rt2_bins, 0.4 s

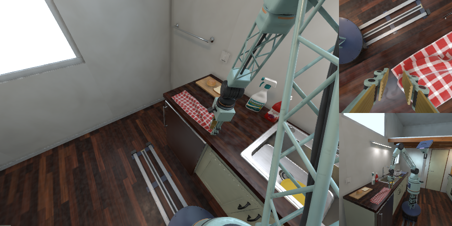R 605 108 200, 1 0 -100, 96 29 0, 38. Base. Head 19 48. Camera 54 235 907, 63 21 -75, 32 -95 0

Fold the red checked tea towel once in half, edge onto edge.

0 112 123 130 128 128 128 200 128 128 128 128 128
